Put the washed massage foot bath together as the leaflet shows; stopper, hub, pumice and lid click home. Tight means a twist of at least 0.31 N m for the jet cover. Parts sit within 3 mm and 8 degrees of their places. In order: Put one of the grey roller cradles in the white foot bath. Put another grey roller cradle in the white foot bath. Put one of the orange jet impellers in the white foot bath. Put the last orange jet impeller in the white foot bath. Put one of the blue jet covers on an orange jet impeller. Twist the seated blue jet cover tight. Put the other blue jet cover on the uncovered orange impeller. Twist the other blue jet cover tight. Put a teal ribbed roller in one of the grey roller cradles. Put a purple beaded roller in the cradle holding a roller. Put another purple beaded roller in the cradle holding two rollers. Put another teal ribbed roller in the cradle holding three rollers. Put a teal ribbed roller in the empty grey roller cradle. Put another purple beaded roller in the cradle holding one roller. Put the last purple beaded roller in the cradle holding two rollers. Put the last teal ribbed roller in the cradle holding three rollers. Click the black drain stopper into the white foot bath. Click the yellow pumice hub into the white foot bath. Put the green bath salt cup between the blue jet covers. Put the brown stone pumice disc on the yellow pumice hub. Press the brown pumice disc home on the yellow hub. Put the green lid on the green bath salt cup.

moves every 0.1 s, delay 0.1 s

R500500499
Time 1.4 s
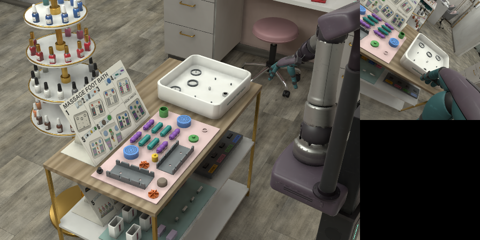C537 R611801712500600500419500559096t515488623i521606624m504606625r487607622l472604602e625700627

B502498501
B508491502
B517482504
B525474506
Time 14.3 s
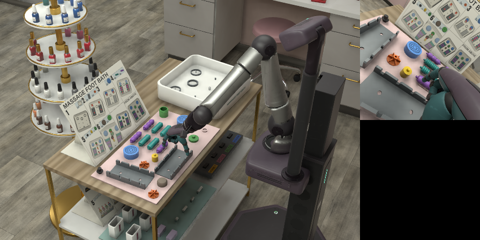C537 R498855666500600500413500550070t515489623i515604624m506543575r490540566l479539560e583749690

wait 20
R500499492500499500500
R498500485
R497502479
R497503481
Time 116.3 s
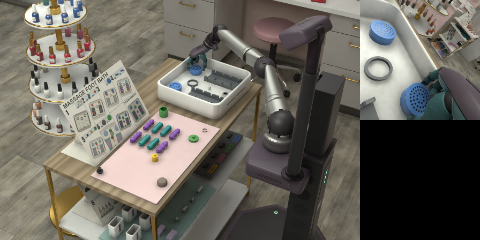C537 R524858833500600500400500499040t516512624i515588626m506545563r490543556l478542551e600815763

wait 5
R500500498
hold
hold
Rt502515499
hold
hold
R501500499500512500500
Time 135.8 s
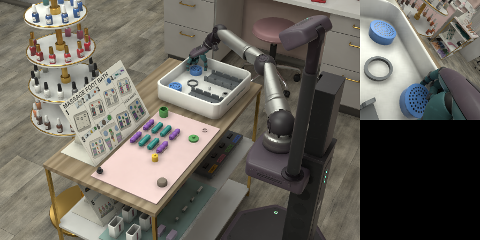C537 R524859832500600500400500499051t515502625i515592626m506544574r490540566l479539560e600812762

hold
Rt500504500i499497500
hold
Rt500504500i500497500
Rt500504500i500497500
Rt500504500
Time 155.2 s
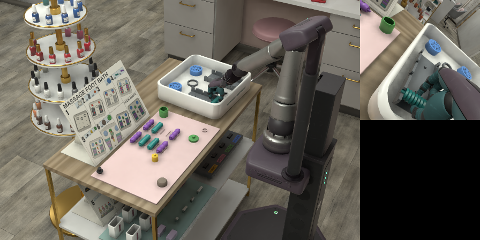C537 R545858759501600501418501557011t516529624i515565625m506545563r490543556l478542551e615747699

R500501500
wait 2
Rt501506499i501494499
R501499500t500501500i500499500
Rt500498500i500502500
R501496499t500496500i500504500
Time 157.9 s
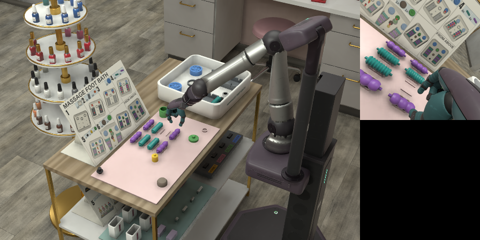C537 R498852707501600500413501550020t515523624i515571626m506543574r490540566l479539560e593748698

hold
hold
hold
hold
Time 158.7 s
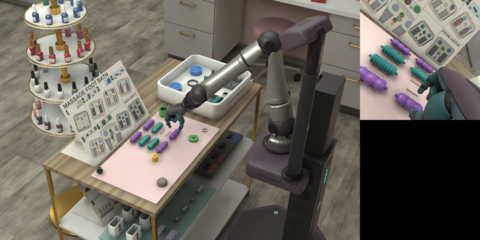C537 R496858706500600500413500550020t515523624i515571626m506543574r490540566l479539560e590749700

R501520500
R501516500
R501510500
hold
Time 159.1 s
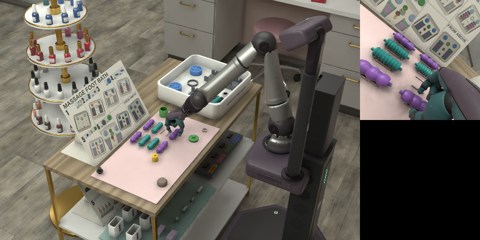C537 R496864706500600500413500550020t515523624i515571626m506543574r490540566l479539560e585751701

R502502500500501500500
hold
hold
hold
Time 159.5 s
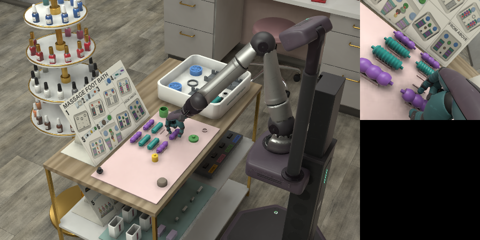C537 R497866706500600500414500551020t515523624i515571626m506543574r490540566l479539560e584751701

Rt499504500i500494500
hold
Rt500504500i500494500
R501499500t500504500i500496500
Ri500499499
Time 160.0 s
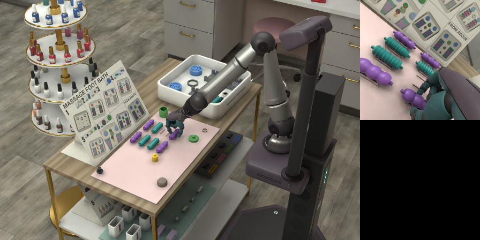C537 R497866706500600500414500551013t515526624i515567626m506543574r490540566l479539560e584751701

Rt500504500
Rt501502500i501493499
Rt501506498i502489498m500500498r500500498l500500498
Rt501510497i502485496m500500497r500500497
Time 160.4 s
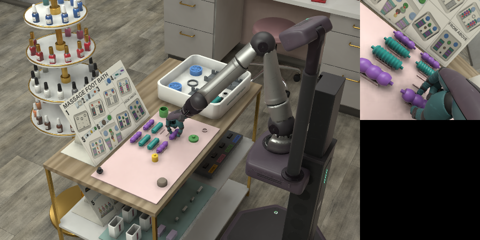C537 R497865706500600500414500551011t515528624i515566625m506543574r490540566l479539560e584751701

Rm500500497r500500497l500500497
R501497500m500500497r500500497
R502486501i502488497m500500497r500500497l501501498
R503473503t501511497m500500497r500500497l501501498
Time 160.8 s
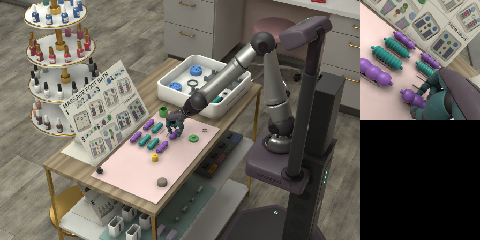C537 R497865706500600500414500551010t515528624i515564625m506543571r490540562l479539557e584751701

R507459511
R514451522i501489497m500500497r500500497l500500498e544488487
R521452535499501500500
R528459545m500500497r500501497l500500498
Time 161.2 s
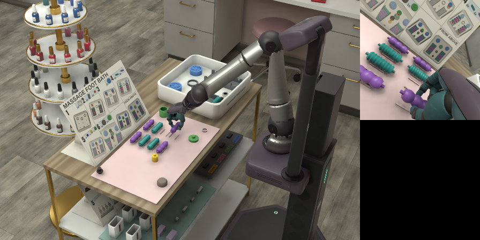C537 R498855708500600500414500551010t515528624i516564626m506544568r490540559l479540554e593748698

R532469552500501500500
R535477556m500501497l500501498
R537484559500501500500
R538488561500501500500r499502499e523501502
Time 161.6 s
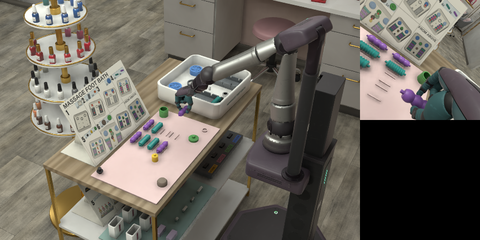C537 R508844723500600500415500552010t515528624i515564626m506544564r491541557l479541552e606745692

R538492562
R539495562500501500500
R539498562
R538502560500501500500
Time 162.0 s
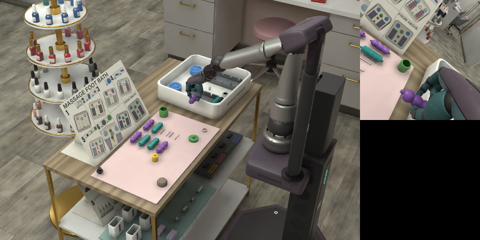C537 R520841742500600500415501553011t515528624i515564626m506545563r490543556l478541551e613746694

R536513556500502500500
R532524550
R523531536
R514531521
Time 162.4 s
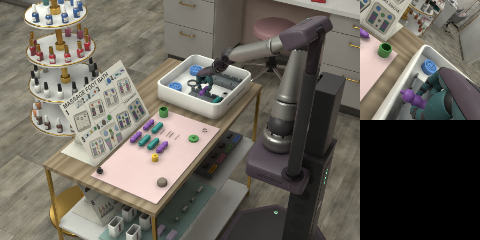C537 R532844760500600499416500554011t515528624i515564626m506545563r490543556l478541551e621750704

R507522508
R503512502
hold
hold
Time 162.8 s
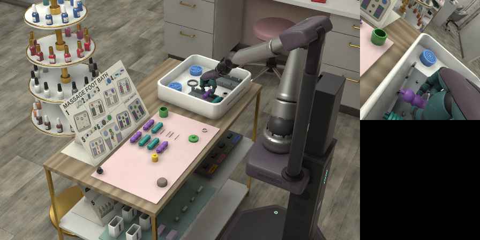C537 R536852766500600499416501554011t515528624i515564626m506545563r490543556l478541551e622752711

hold
hold
R500500500501500500500
R499501500
R499503500501501500500
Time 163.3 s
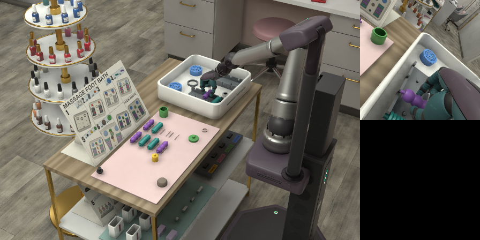C537 R536852766500600500416500554011t515528624i515564626m506545563r490543556l478541551e621752711

R500505500
R500506500
R500507499
R501507500
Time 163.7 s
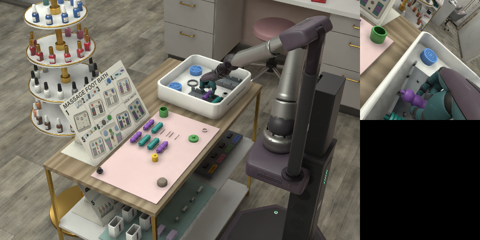C537 R535854766501600500417500555011t515528624i515564626m506545563r490543556l478541551e620752711

R501507499
R501507499
R501507499
R500507500
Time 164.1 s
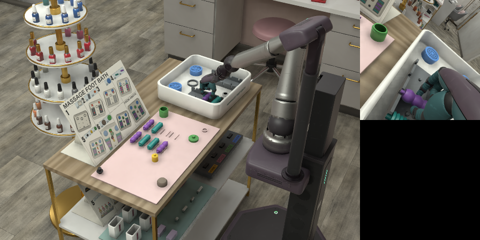C537 R535856766500600500417500555011t515528624i515564626m506545563r490543556l478541551e619752713

R500507500
R501506500
R501504499
hold
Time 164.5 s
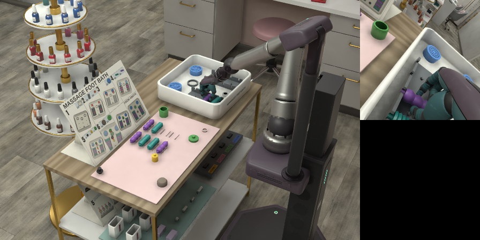C537 R535859766500600500417500555011t515528624i515564626m506545563r490543556l478541551e618753714

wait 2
R501500500t500505499i501494499
Rt501500500i500499500
R501499500t500498500i500502500
R500496499t500496500i500504500
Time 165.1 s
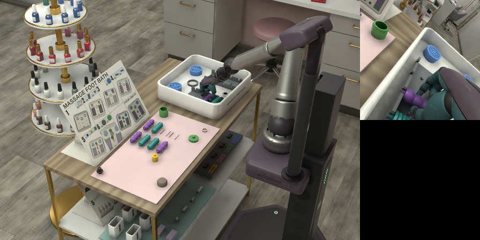C537 R535859766500600501417500555012t515528624i515565626m506545563r490543556l478541551e618753714

R500486499t500494500i500507499m500500502r500499502l500499501
R497473497t500496500m500497504r500497503l501497503
R485464489500499500500i500503500m500500506r500498506l500498505e503493484
R470461479m500500506r500499504e492491481
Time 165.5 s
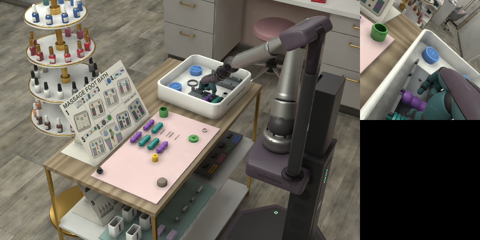C537 R535855766500600500417500555020t515522624i515571625m506544565r490541558l478540552e619752712

R455468469500498500500m500500506l500500502e479492484
R446476463m500500502r500500502l501500502e470493487
R441485460m500500502
R440490459500499500500i500499500m500500502r500500502l501500502
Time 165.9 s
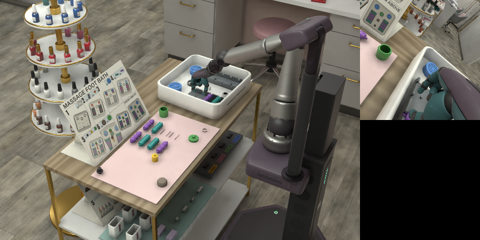C537 R523845758501600501416500554021t515522624i515572626m507543572r490540562l478539556e614750707

R439494458r500500502l500500502
R439497458500498500500r500500502
R439500458m500501501r500500502
R439502458500498501500
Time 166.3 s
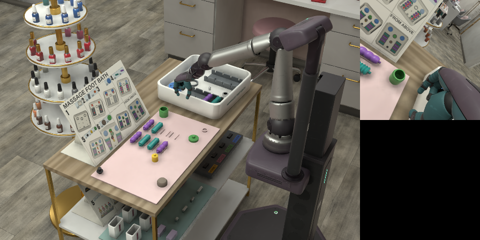C537 R503842746501600500415501553020t515522624i515571626m507543573r490540565l478539559e601750707

R439505458e453513507
R440509458500499501500
R443517460500499501500
R448524464
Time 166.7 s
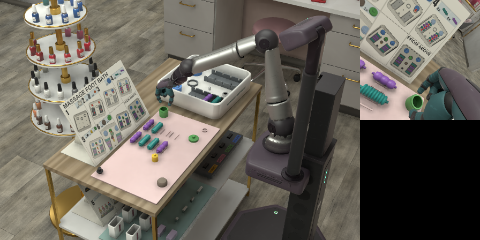C537 R483844733501600500414501551021t515522624i515571626m507544574r490540566l478539559e586753709

R461530472500499501500
R475530482
R488522490
R495512496500499500500
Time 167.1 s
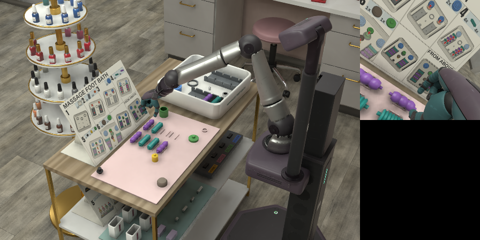C537 R468853724501600500414501551021t515522624i515571626m507544574r490540566l478539559e572759710

hold
hold
hold
hold
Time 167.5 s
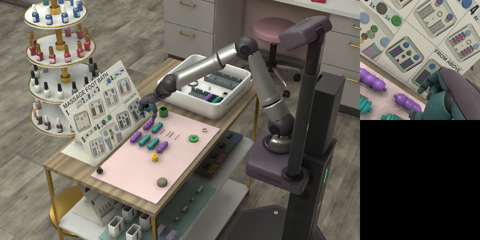C537 R466856723501600500413501550021t515522624i515571626m507544574r490540566l478539559e569761710

R501505500
R501512501
R501519500500501501500
R501522501
R501520500e490507501
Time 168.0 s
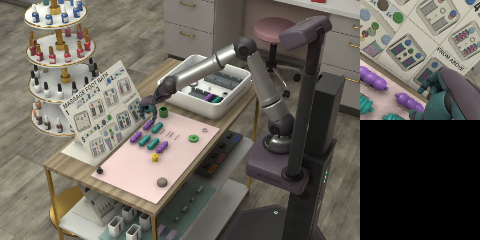C537 R466859723501600500413501550021t515522624i515571626m507544574r490540566l478539559e568761710

R501517500500500500500
R501511500
hold
hold
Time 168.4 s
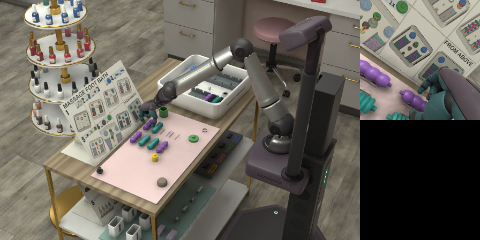C537 R466865723500600500414500551021t515522624i515571626m507544574r490540566l478539559e565763710

hold
hold
hold
Rt500504500i500494500
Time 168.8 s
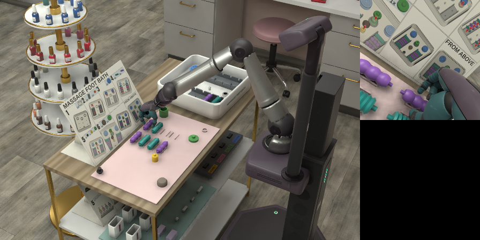C537 R466865723500600500414500550021t515522624i515571626m507544574r490540566l478539559e565763710

hold
Rt500504500i500494499
Rt499503501i500494500
Rt499503500i500495500
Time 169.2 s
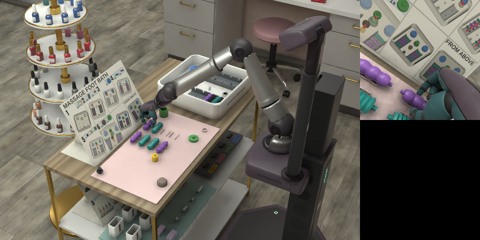C537 R466866723500600500414500550014t515526624i515566625m507544574r490540566l478539559e565763710

Rt500501500i500499500
Rt501505498i501495498m500500499r500500499
Rt501510498i501491497m500500497r500500497l501500497
R502492501t501511497i502490497
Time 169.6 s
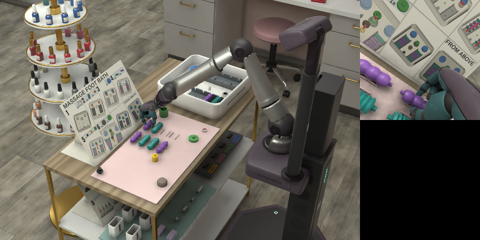C537 R466865723500600500414500550013t515526625i515564626m507544574r490540566l478539559e565763710

R502478501t501512497i502489497m500500497r500500497
R508463506m500500497r500500497l501501497
R517451514m500500497
R530450525500501500500m500500497r500500497l500501498
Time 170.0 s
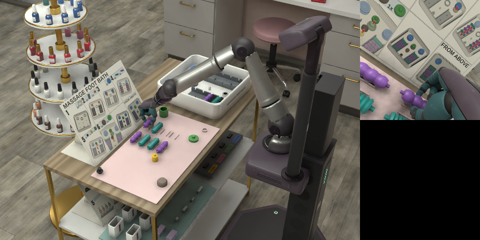C537 R467860724500600500414500550011t515528624i516563625m507544570r490540562l479539556e568762710

R540455534i501488496m500500497r500501497l500500498
R548465541500501500500
R553474545500501500500m500500497r500501498l500501498e550485504
R555482547500502500500e548488504
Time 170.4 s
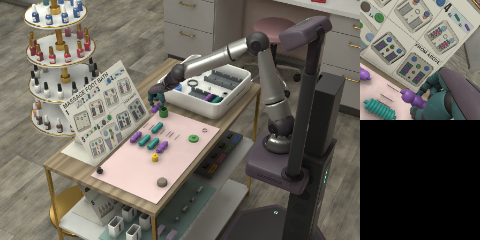C537 R478846733500600500414500551011t515528624i515563625m507544567r490541558l479540553e582755710

R557487548i502489497m500500497r500501498
R557491548
R557493549500501500500
R557496549m500501499r499501499l500501499
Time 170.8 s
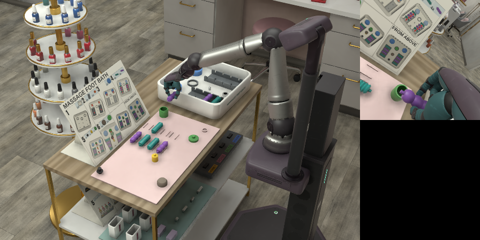C537 R496841747500600500415500553011t515528624i516563625m507544563r490542556l478541551e597752711

R558500549500501500500
R556507547
R553518544500502500500e532510518
R543526536e524511521
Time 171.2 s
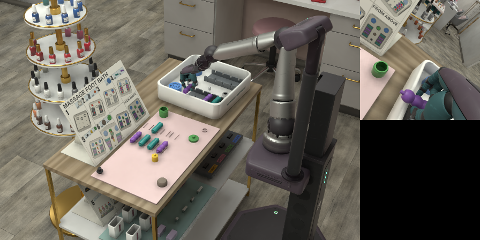C537 R512841761500600500415500553011t515528624i516563625m507545562r490542556l478542551e610751712

R529532524e512511520
R516528512
R507518504500500499500
hold
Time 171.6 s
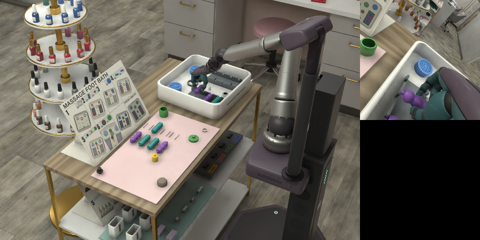C537 R525850772500600500416500555011t515528624i516563625m507545562r490542556l478542551e616755718

hold
hold
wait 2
R499501500500501500500
R499502500500502500500
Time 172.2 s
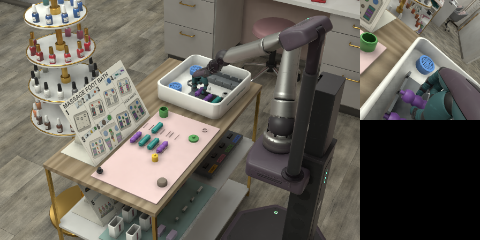C537 R526852772501600500416500555011t515528624i516563625m507545562r490542556l478542551e615755719

R499504500
R499505500
R500506500
R501507499
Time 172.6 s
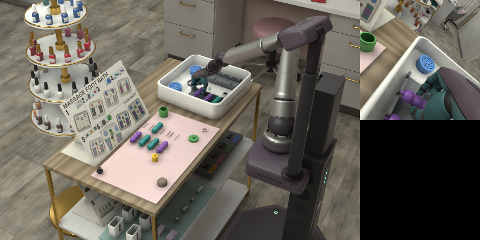C537 R526853772501600500417501556011t515528624i516563625m507545562r490542556l478542551e614755719

R501507499
R501507499
R501507500
R501507500
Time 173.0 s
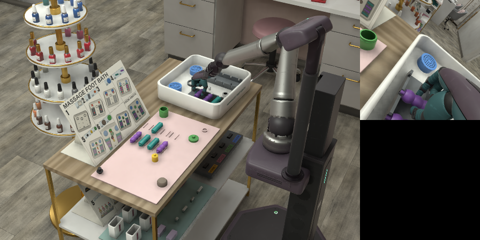C537 R526856772501600500417501556011t515528624i516563625m507545562r490542556l478542551e613756720

R500507499t502511498r500501500
R500507499
hold
hold
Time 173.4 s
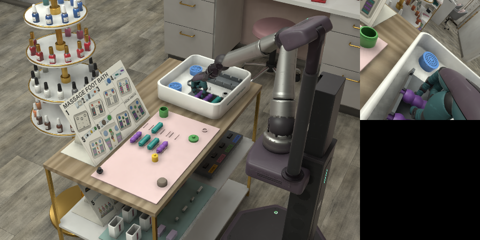C537 R525858772501600500417501556011t516528624i516563625m507545562r490543556l478542551e612756721

hold
hold
Rt501506499i501494499
R501500499t501500500i500500501
R501499499t500498500i500502500
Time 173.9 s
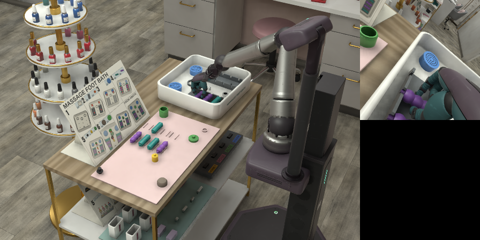C537 R525859772500600500417500556012t516527625i516563626m507545562r490543556l478542551e611756721

R501497499t500496500i500504500
R501487499t500494500i500507499m500500502r500499502l500499501
R499476498t499497500m500499506r500497504l501498505
R491465488r500499505l500499504
